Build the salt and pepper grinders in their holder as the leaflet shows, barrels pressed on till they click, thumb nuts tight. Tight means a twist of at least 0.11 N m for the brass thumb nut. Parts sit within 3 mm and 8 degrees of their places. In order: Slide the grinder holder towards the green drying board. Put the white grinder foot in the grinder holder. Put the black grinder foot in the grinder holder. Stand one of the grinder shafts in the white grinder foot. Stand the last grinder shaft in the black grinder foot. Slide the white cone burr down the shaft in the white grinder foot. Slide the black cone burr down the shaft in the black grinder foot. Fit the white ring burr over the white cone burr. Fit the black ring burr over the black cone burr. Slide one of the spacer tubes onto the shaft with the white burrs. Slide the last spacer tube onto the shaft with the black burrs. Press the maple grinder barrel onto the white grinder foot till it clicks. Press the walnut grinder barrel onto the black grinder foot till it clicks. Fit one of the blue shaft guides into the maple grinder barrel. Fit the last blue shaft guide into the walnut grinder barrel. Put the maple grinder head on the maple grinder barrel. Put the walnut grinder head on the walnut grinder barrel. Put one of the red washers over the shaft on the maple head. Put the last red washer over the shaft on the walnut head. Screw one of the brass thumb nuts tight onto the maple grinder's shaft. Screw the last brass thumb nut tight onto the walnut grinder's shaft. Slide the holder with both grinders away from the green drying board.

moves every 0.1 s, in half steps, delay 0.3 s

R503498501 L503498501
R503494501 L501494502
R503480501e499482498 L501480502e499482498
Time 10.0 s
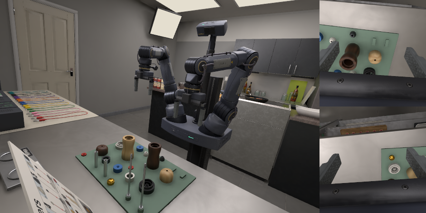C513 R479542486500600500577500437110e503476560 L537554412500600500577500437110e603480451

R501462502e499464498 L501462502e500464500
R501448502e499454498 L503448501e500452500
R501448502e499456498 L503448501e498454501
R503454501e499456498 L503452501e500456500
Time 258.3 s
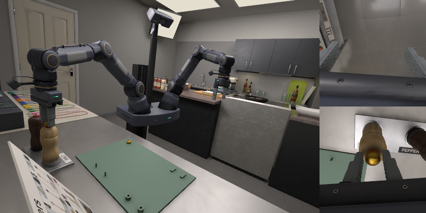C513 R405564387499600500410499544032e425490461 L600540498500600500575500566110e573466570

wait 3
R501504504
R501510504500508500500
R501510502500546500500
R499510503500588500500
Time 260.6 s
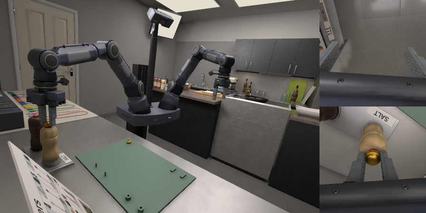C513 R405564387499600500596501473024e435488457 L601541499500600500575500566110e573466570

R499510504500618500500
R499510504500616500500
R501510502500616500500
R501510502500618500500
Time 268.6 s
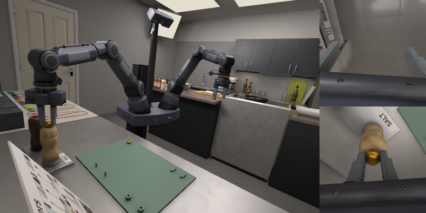C513 R405564387499600500600501504023e434488457 L600541499500600500575500566110e573466570

R501510502500614500500
R501510504500612500500
R499510504498612501500
R499510503498612501500
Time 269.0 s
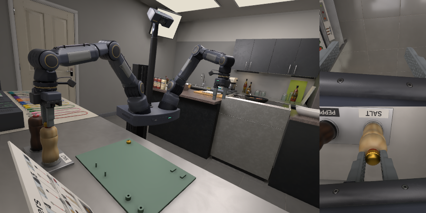C513 R405564387499600500567501426023e437488456 L601540499500600500575500566110e573466570

R499510503500604500500
R501510502500568500500
R501510502500528500500
hold
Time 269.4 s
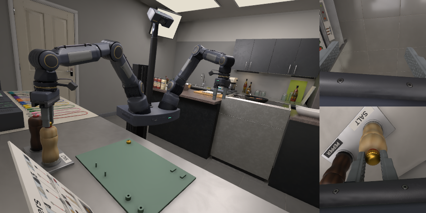C513 R405564387499600500506500400023e440488455 L601541499500600500575500566110e573466570

hold
R501504502
R501500504500500500514
R501498504500500500508
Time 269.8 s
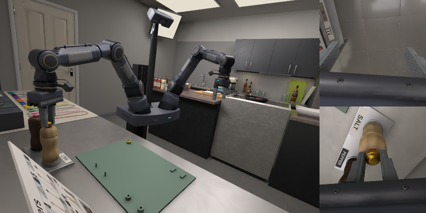C513 R405564387499600500494500400023e440488454 L600540499500600500575500566110e573466570

hold
hold
hold
hold
R499496503
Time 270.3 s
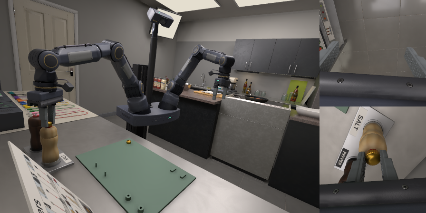C513 R405564387499600501494500400037e441488454 L600540498500600500575500566110e573466570

R499486503
R499478503
R501480502
hold
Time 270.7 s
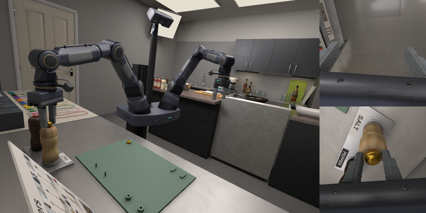C513 R405564387499600501494501400031e441488455 L600540498500600500575500566110e573466570

R501498504
hold
hold
hold
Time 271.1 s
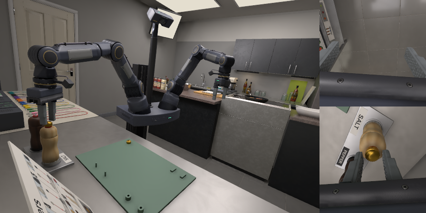C513 R405561387499600501494500400031e441487455 L600540498500600500575500566110e573466570

R499496504499500498490
hold
hold
hold
hold
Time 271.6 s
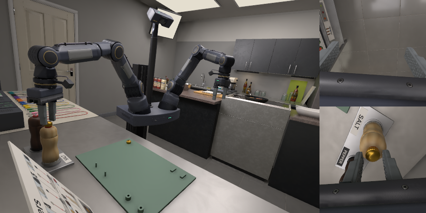C513 R405561387500600500494500400031e440487455 L600540498500600500575500566110e573466570

hold
R501500502
R501504502
R501510504
R501508504500500500497
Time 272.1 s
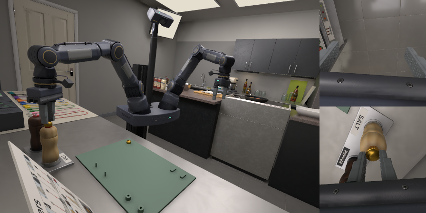C513 R405561387500600500494500400021e440487455 L600540498500600500575500566110e573466570

R501508504500500500508
hold
hold
R499508503500500500490
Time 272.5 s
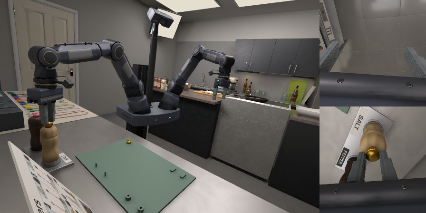C513 R405562387500600500494500400022e440487455 L600541498500600500575500566110e573466570

R499508503502500499515
R499508504502500499490
R501508504500500500490
R501508504500500500490
R501516504502500499508
hold
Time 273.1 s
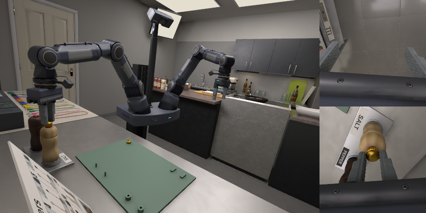C513 R405561387500600500494500400021e440487455 L600541498500600500575500566110e573466570

hold
R499514504
R498498501500500500500
hold
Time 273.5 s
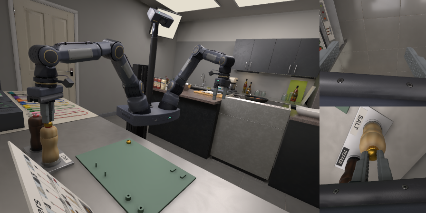C513 R405561387499600499494499400014e440487455 L601541499500600500575500566110e573466570

hold
hold
R501500504
R501502504
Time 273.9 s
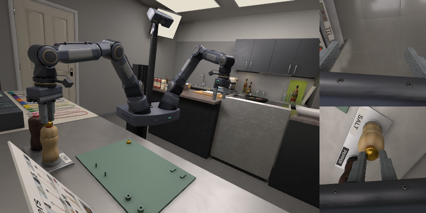C513 R405561386499600500494500400021e440487455 L600540498500600500575500566110e573466570

R502510506
R502516506
hold
hold
R501510504
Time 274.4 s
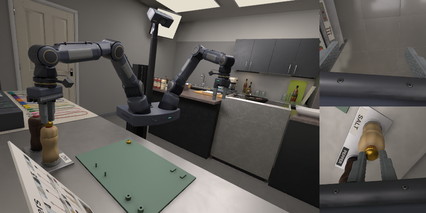C513 R405561387499600499494499400021e441487455 L600540498500600500575500566110e573466570

R501504504500500500503
R501500502
R501496502
R499494504
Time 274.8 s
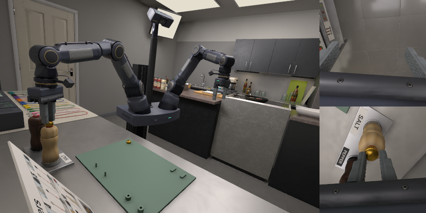C513 R405561387499600499494499400021e441487456 L600541498500600500575500566110e573466570

R499494504
hold
hold
hold
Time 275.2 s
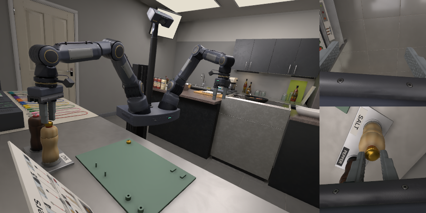C513 R405560387499600499494499400024e441486456 L600540498500600500575500566110e573466570

hold
R501498502500500500504
hold
R499500503
R499502504
R499504504
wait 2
